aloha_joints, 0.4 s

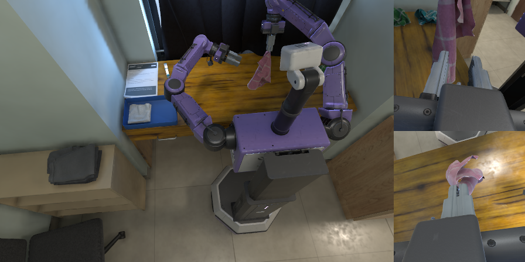R joints 132 4 53 49 43 -155 -72, 500 -71 386, -40 3 -91, 7 100 0, 2. L joints 99 38 78 71 25 -100 -61, 523 67 295, -43 -87 -26, -90 44 1, 30. Torso joints 668. Base. Camera -342 318 1179, 47 0 -88, -8 -100 -4
[1.726, 0.663, 1.366, 1.246, 0.435, -1.746, -1.058, 0.32, 2.298, 0.072, 0.916, 0.854, 0.751, -2.705, -1.248, 0.02, 0.668, 0.000, 0.000, 0.000]

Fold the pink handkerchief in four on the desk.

[1.685, 0.523, 1.402, 1.085, 0.566, -1.961, -0.987, 0.32, 2.312, 0.080, 0.955, 0.959, 0.660, -2.681, -1.444, 0.00, 0.668, 0.000, 0.000, 0.000]
